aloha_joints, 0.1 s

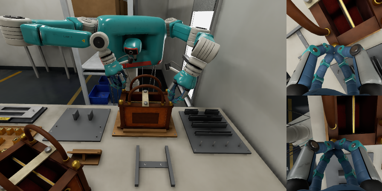R joints 74 69 -71 130 86 -63 149, 378 -169 1006, 14 33 -93, 34 -90 -27, 2, tips 0 -8 121, 9 0 121, 0 7 120, -9 0 121. L joints 87 16 -67 44 -77 83 -147, 556 -1 1006, -14 -33 -93, -98 18 8, 4, tips 0 9 121, 8 0 121, 0 -9 121, -7 0 120. Torso joints 489. Base. Camera 928 -299 1306, -78 34 -53, 39 92 3
[1.514, 0.283, -1.175, 0.765, -1.347, 1.451, -2.564, 0.03, 0.000, 0.009, 0.121, 0.008, 0.000, 0.121, 0.000, -0.009, 0.121, -0.007, 0.000, 0.120, 1.290, 1.201, -1.243, 2.268, 1.495, -1.108, 2.601, 0.01, 0.000, -0.008, 0.121, 0.009, 0.000, 0.121, 0.000, 0.007, 0.120, -0.009, 0.000, 0.121, 0.489, 0.000, 0.000, 0.000]

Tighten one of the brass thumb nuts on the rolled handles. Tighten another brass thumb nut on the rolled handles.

[1.520, 0.287, -1.191, 0.761, -1.325, 1.444, -2.140, 0.14, 0.000, 0.016, 0.123, 0.016, 0.000, 0.123, 0.000, -0.016, 0.123, -0.016, 0.000, 0.123, 1.289, 1.202, -1.242, 2.262, 1.505, -1.102, 2.156, 0.14, 0.000, -0.016, 0.123, 0.016, 0.000, 0.124, 0.000, 0.016, 0.124, -0.016, 0.000, 0.123, 0.490, 0.000, 0.000, 0.000]
